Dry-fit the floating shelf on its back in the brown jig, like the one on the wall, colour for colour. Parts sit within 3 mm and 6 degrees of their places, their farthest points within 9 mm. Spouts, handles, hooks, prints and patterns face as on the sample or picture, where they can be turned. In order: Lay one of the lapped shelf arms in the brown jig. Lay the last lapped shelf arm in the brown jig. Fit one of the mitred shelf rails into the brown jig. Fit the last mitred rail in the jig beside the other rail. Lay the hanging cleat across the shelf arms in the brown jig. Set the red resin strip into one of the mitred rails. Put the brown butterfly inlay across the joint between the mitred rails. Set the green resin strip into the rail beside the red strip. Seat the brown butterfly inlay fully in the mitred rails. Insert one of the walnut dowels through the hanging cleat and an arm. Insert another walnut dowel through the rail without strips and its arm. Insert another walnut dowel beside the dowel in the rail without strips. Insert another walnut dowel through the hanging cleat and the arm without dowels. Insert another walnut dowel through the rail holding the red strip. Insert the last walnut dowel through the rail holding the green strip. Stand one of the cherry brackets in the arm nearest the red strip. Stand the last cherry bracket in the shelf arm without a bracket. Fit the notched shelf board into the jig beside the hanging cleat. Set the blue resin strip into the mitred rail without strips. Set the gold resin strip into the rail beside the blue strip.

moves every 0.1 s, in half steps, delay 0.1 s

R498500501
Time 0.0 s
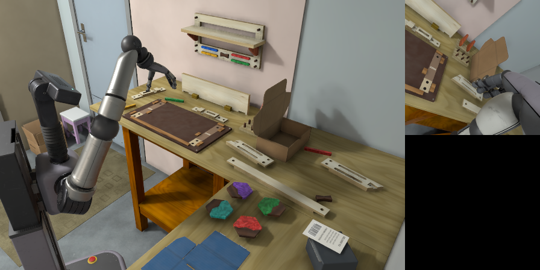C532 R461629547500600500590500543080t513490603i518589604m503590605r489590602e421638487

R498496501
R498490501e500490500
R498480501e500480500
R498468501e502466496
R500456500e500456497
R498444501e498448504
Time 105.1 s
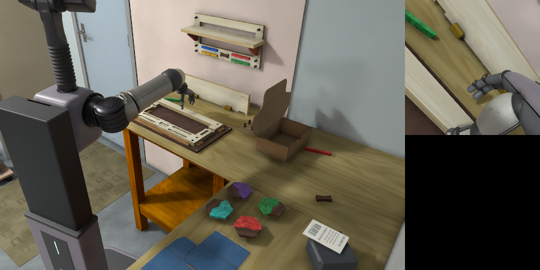C532 R482696641500600500564500577053t513506605i520573606m505572605r492534556e471625552

R496546498t500504500i500496500m500495500
R497536500t500504500i500495500m500495500
R497522500t500504500i500495500m500495500
Rt500504500i500495500m500495500
Rt500504500i500495500m500495500
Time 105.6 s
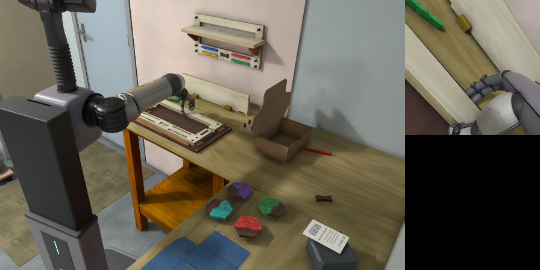C532 R482703641500600500564500577041t513512605i520566606m505564605r492534556e470629553

Rt500504500i500494500m500499500
Rt500499500i500494500
Rt500505499i499497499m500497499
Rt501516497i499493498m500492497r500500498
Rt502525494i499489497m500488496
Rt502526493i499487497m500487496r500500497
Ri499486497m499486496
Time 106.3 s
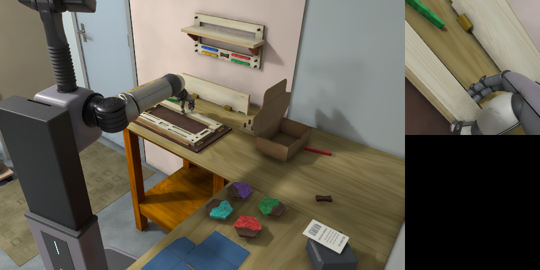C532 R482704641500600500564500577034t513515604i520562605m506562605r492534554e470629553

Rr500500498
R499496498499506498500r500500498
R499496498499510498500t502525493r500500498
R502496496500510500500
R504498492i498487497r500500498
R504500492500504500500
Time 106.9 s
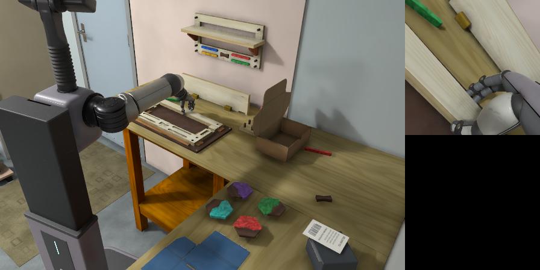C532 R482704641500600500566500575034t512515604i521561605m505562605r492534551e469629554

R503504493
R499504491499498498500t503525493r500501498
R496504491500496500500
R494502487500492500500
R490500485500492500500
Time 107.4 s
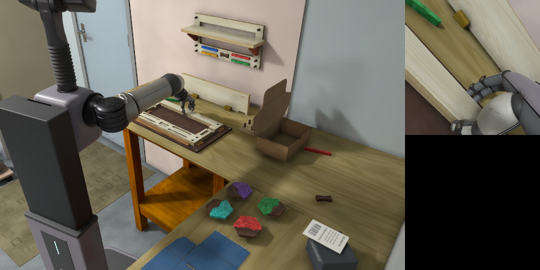C532 R482704641500600500567500575034t512516604i520562605m505563605r492535548e469629553

R486502480i498485496r500501499
R483506480
R483508480t502521494i498483496m500483494
R484510484
R491510491t501520494i498482497m499482495
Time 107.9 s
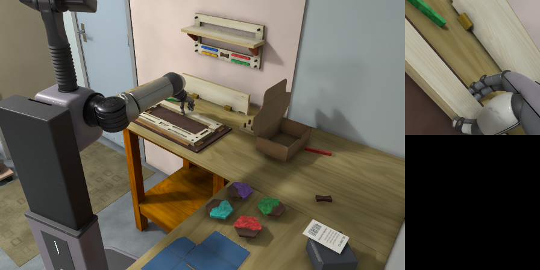C532 R481705640501600501564499577034t514520604i521567606m506567606r492536547e471627552

R497512500
hold
hold
hold
Rt502522493m500484496
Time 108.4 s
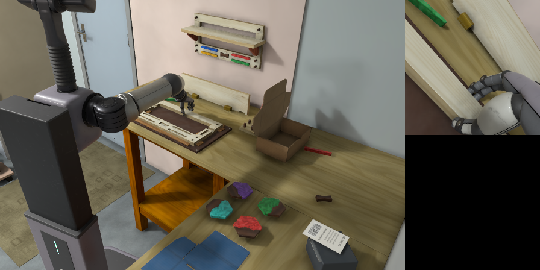C532 R481705640501600501564499577034t513519604i521565606m505565605r492536547e470629553

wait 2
R495510496t501512498i499492499m499492499
Rt499500500i499500500m499500500
Rt500499500i500502500m499501500
R495506496t500498500i500503500m500503500
R496486498t500496500i500503500m500503500
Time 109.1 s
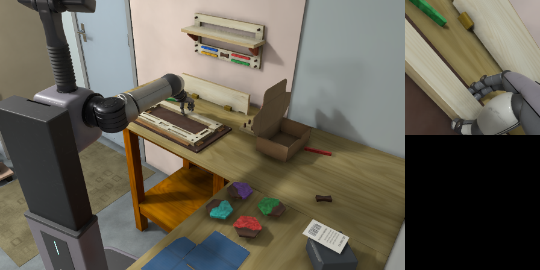C532 R481706640500600500564500577038t513517604i520567606m505567606r492536547e470629553

R496460498t500490500i500506500m500507500r500499502
R499428496i500506499m500507499r500499504e516464481
R506402491500498500500t500493500i500503499m500503499r500499505
R518380480500496500500i499500500m500499500r500499505
R528362468502494499500r500499504
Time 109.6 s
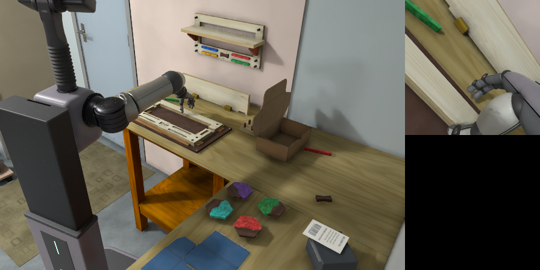C532 R482695639500600500564500577054t513507604i520573605m505574605r492535551e473622549

R536354455502494499500r500499503e543428430
R543350447502492499500i500499500r500500502e543434423
R547352445499492498500e538444422
R548352444500490497500r500500501
R548352444500490497500
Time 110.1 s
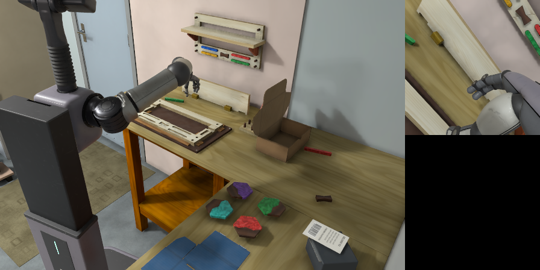C532 R489670631501600501560499580053t513506604i520572605m505572605r492534555e479611538

R547352445502488499500
R548354446500486500500
R546362450499484498500e509474454
R537382462498482497500e504482470
R528410473498484497500
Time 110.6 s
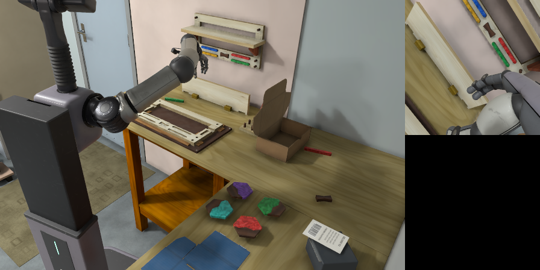C532 R500639620502600502552498585053t513506604i520572605m505572606r492534555e483602524

R516444484499488498500
hold
R500488497
hold
hold
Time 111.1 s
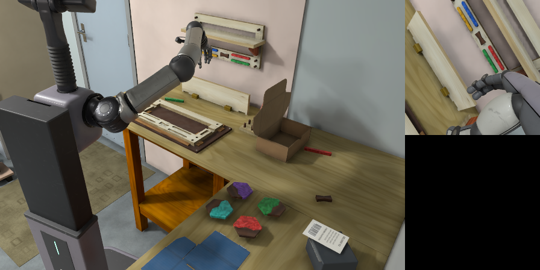C532 R503630617503600501547498588053t513506604i520572605m505572606r492534555e483601523

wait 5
R496500501
hold
hold
R497498500
hold
hold
Re504508499
Re510518503
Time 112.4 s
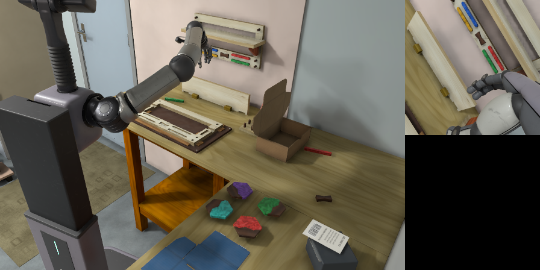C532 R503630617503600501547498588053t513506604i520572605m505572606r492534555e483601523

Re513528505
Re515534507
Re513538508
hold
Re507522503
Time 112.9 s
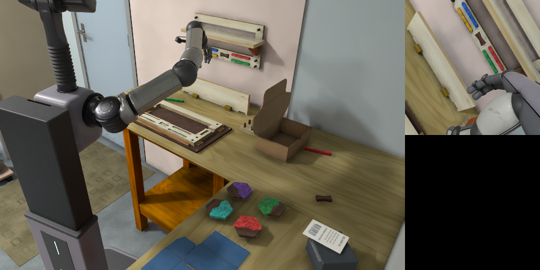C532 R503630618503600501547498588053t513506604i520572605m505572606r492534555e485607524

hold
hold
hold
hold
hold
B501498499
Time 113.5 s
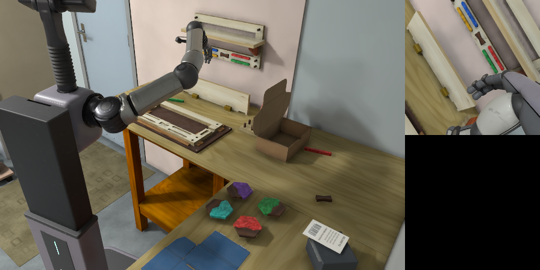C532 R503630617503600501547498588053t513506604i520572605m505572606r492534555e486608524

B505491495
B511481489
R504502499500500500500 B516471483
R510504500 B521461479
B525453475
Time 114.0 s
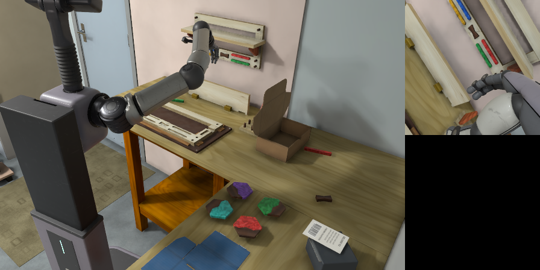C532 R517629613503600501550498587053t513506604i520572605m505572606r492534555e501608520

B528448471
B529445468
B530443467
B530443468
B529445469
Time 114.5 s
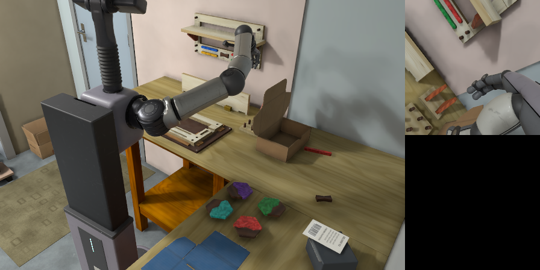C532 R559630600503600500559498581053t513506604i520572605m505572606r492534555e529608510

B526449471
B523456475
B519464480
B515473485
B509483490
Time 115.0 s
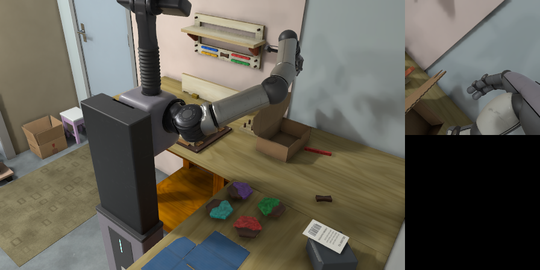C532 R598630582503600500567498575053t513506604i520572605m505572606r492534555e559608496

hold
hold
hold
hold
hold
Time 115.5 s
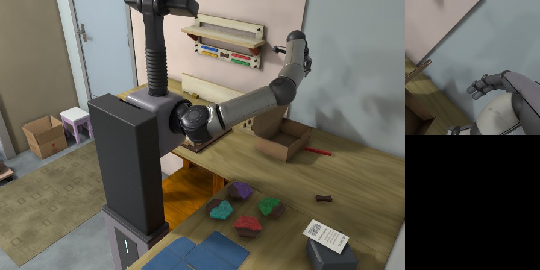C532 R603629579503600500568498573053t513506604i520572605m505572606r492534555e563608493

hold
hold
hold
R500518493502492499500t500505500i500496500m500496500
R510542483503484500500t500506500m500495500
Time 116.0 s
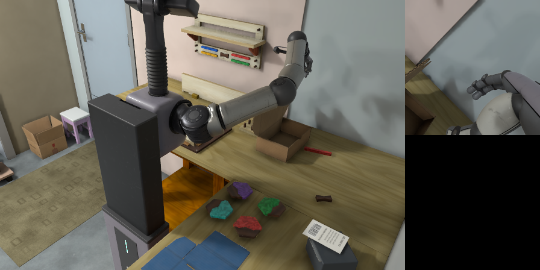C532 R604630579503600500568498573053t513506604i520572605m505572606r492534555e563608493

R528580470504474502500i500495500m500495500
R541608461502470503500t500504500i500495500m500495500
R554628455501470502500t500506500i500497500m500497499
R560638453501472502500t500502500i500498500m500498500e515570460
R566642451500478500500t500507499i500496499m500495499r500500499e514568475
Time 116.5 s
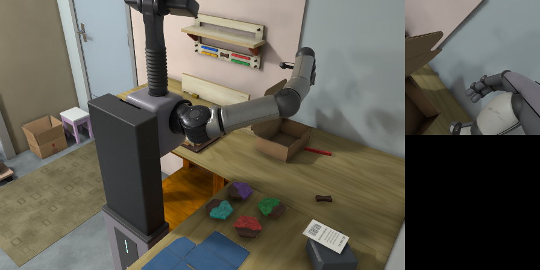C532 R611648572502600502554497584038t513515604i520565605m505565605r492534555e567619484

R568644451498480501500t500499500i500499500m500499500r499500500e510566490
R570644453498484501500m500501500r500500501e507562503
R569644456497486500500r500500501e506566515
R564642459497488500500i500501500
R555636463497490500500
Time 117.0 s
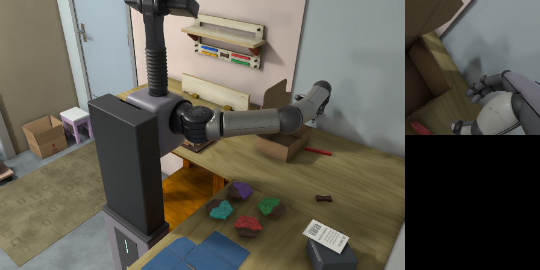C532 R625677563500600501543499590037t513515604i520564605m505565605r492534556e568632485

R538614473
R520588483
R509552491
R500526497
R499508498
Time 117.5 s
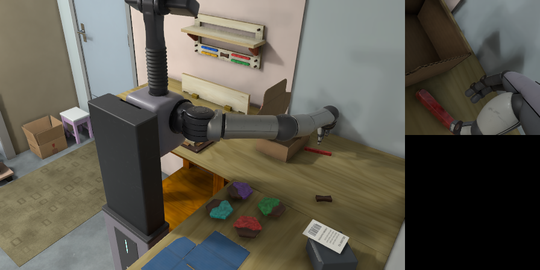C532 R631696559500600500539500592038t513514604i520565605m505565605r492534556e568640490

hold
hold
hold
R497504500t500505500i500495500m500495500
R498510501
R500520500i500495500m500495500
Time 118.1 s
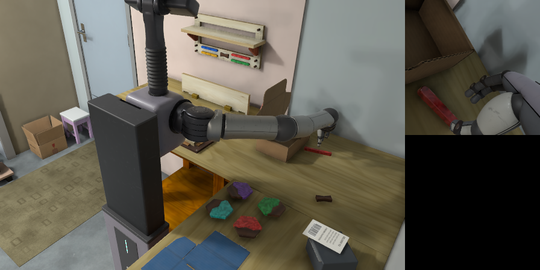C532 R631698559500600500539500592034t513516604i520563605m505563605r492534556e568640490

R500526500t500504500i500495500m500495500
R498536501i500495500m500495500
R497542500497500500500t500503500i500495500m500495500
R497538500t499504500i500495500m500495500
R497532500i500495500m500495500
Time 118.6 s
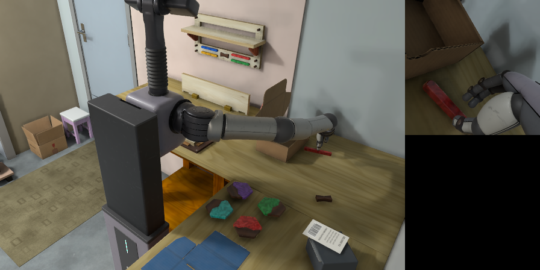C532 R632704559500600500539500592021t513521604i520555605m505555605r492534556e567643493

Rt500504500i500495500m500495500
R497508500t500504500i500495500m500495500
Rt500504500i500494500m500495500
Rt500504500i500494500m500495500
Rt500503499i500498499m500499499
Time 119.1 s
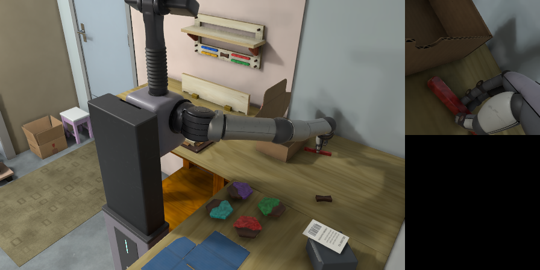C532 R632707559500600499539501592010t513525605i520548606m505548606r492534556e566645495

Rt501509497i499497498m500497498r500500498
Rt502514495i498495497m499495497
Rt502515495i498494497r500500497
R497498500i499493498m499493497
Rt501513496i499492497r500500498
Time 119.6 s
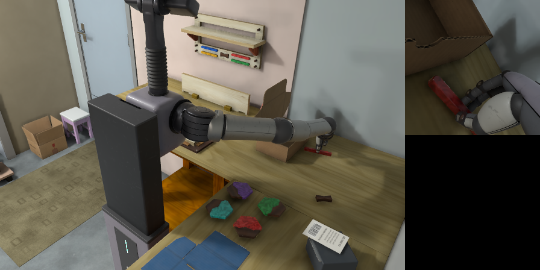C532 R632708559500600499539501592008t513528604i519548605m505548605r492534553e566645495

R497494500r500500498
R497480500r500500498
R499458498
R499426488503500500500r500500498
R501398477503498500500
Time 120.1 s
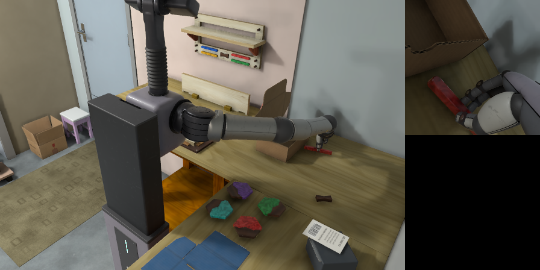C532 R632703559500600500539500592008t513527604i520547605m505548605r492534550e567642493

R504376460506496501500e513452442
R506362449507496503500m500494497r500501498e506452439
R505354445507496503500e503454442
R501348443507496503500
R487346450506496501500
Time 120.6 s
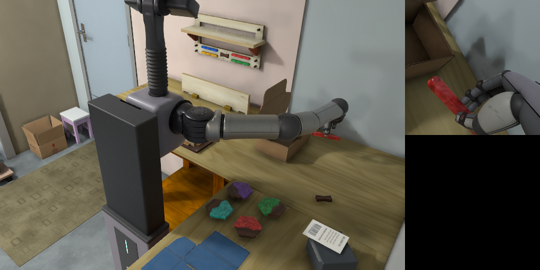C532 R633676550499600504537497593008t513527604i520547605m505548605r492535548e568632481

R472346461507496500500r500501499
R449352477506496498500
R427360493505498497500
R406374513504500495500
R390390529503500493500e488480459
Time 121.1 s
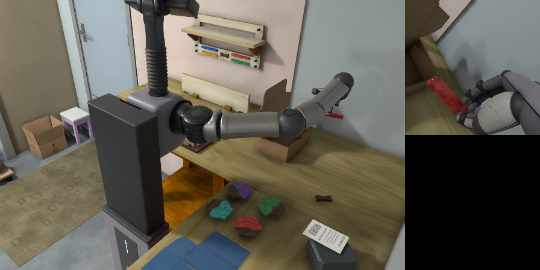C532 R626650545500600507535493593008t513527604i520547605m505548605r492536547e567625472

R378406545501502492500e491482474
R370420555501502492500e493486483
R366432563500504490500
R364442567500504490500
R363452570500504490500
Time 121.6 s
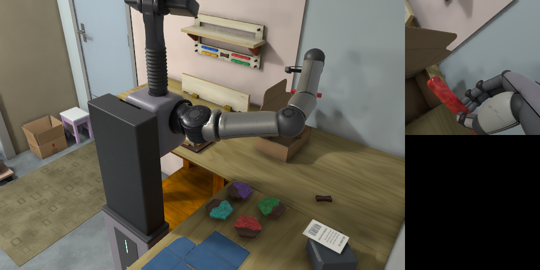C532 R599632556507599508537490593008t513527604i520547605m505548605r492536547e565619467

R371462570500504490500
R391472560501504492500
R416480547500504493500
R448488530e500488524
hold
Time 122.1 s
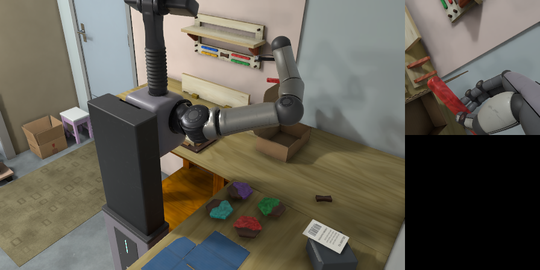C532 R580627567513599508538488592008t513527604i520547605m505548605r492536547e565614472

hold
R496498501
hold
hold
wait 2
Re503510505
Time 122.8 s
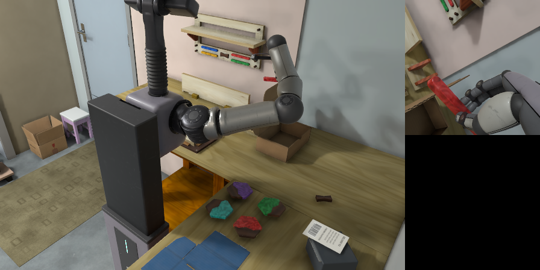C532 R579626568513599508539488591008t513527604i520547605m505548605r492536547e565613474

Re507520510
Re508526511
hold
Re505516507
hold
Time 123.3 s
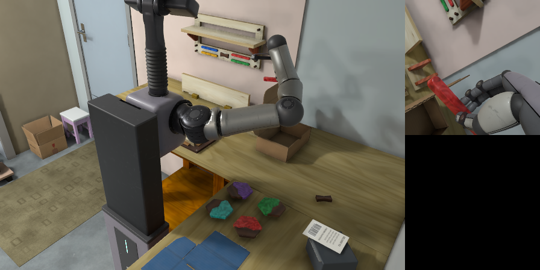C532 R579626568513599508539488591008t513527604i520547605m505548605r492536547e566617475

hold
hold
hold
hold
B497502506
B491507520
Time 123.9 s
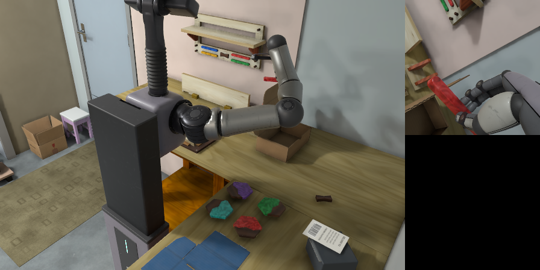C532 R579626568513599508538488592008t513527604i520547605m505548605r492536547e566618476

B483512537
B476516551
B472518559
B473518559
B477516550
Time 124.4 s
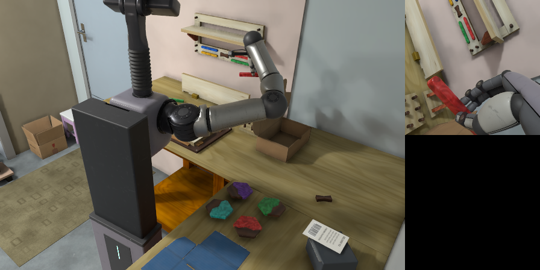C532 R551626584512599510522488597008t513527604i520547605m505548605r492536547e557618489

B484511535
B492505517
hold
hold
hold
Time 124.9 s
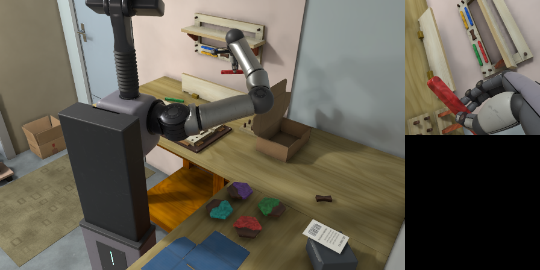C532 R537626589511599511514488598008t513527604i520547605m505548605r492536547e548618497

hold
hold
hold
hold
hold
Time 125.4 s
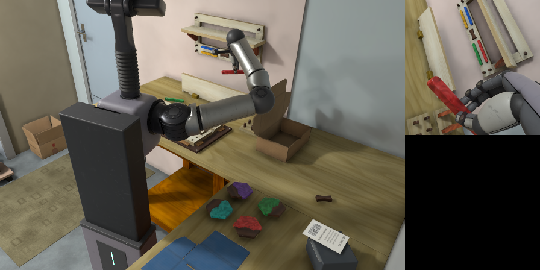C532 R537626590511599511514488598008t513527604i520547605m505548605r492536547e549618497

hold
hold
R479504508499506498500
R457512518498514497500
R422528531495526496500
R393544539494534495500
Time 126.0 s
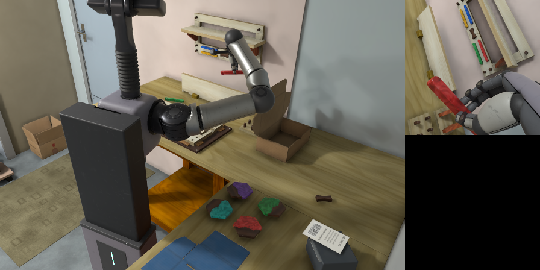C532 R534627591512599509518489598008t513527604i520547605m505548605r492536547e548616501

R376566539497538495500e469484591
R371582533499538496500e464494594
R374598523503536498500e463508593
R380608511507532500500
R386620502510528500500
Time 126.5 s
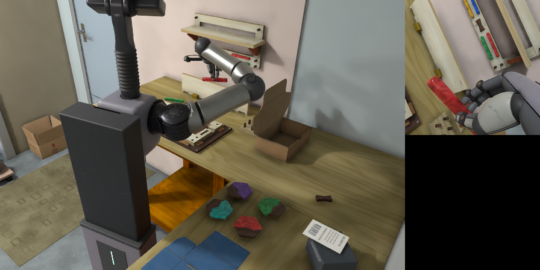C532 R513640598516599504539490591008t513527604i520547605m505548605r492536547e542614515

R392626493513524501500e463536575
R400630487514520502500e460546572
R406634481516518501500e459558571
R412636476516516501500e451554569
R417638476517514500500e445544568
